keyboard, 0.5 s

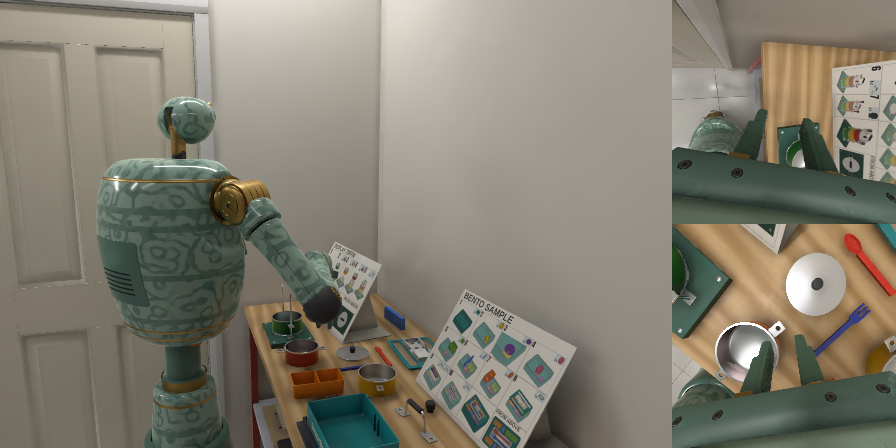R -36 564 1420, 10 97 23, 95 -3 -30, 26. L -367 421 1769, 24 92 31, 96 -27 5, 39. Base. Camera 1539, 0 17 98, 100 0 0

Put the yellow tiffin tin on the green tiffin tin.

R> d50 f9 s94 i3 e12 l2 z3
